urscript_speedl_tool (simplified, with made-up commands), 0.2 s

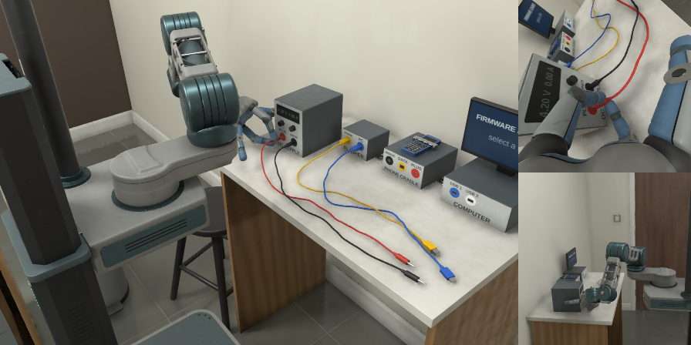R 2 654 1227, 72 54 -44, -40 84 38, 4, tips 0 -10 156, 123 0 138, 0 13 158, -126 0 136. Base. Camera 701, -3 53 85, 100 5 0

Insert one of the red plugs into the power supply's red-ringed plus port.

speedl(in_tool([-0.034, -0.001, 0.010, 0.00, 0.00, 0.00]), a=5)
rq_move(255)
set_thumb([0.000, 0.000, 0.000])
set_index([0.000, 0.000, 0.000])
set_middle([0.000, 0.000, 0.000])
set_ring([0.000, 0.000, 0.000])
set_base([0.000, 0.000, 0.00])
